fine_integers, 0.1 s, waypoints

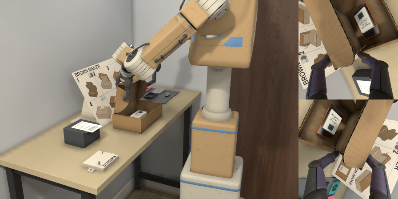R 425 -209 181, 48 32 -81, 77 29 57, 49, tips 0 -33 146, 0 34 147. L 452 -20 181, 39 -44 -81, -66 48 -58, 48, tips 0 33 146, 0 -32 147. Base. Camera -135 1331 666, 30 -89 -33, -95 -31 0
42543,-20947,18094,15298,23248,8237,4941,0,-3250,14609,0,3351,14704,45250,-2017,18132,-12382,25561,-8845,4842,0,3262,14595,0,-3240,14667,0,0,0

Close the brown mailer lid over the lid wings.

40471,-20334,16061,13168,22867,8424,4810,0,-3247,14648,0,3089,14607,43107,-2071,15997,-10294,24945,-9141,4729,0,3192,14600,0,-3201,14680,-12,4,-9
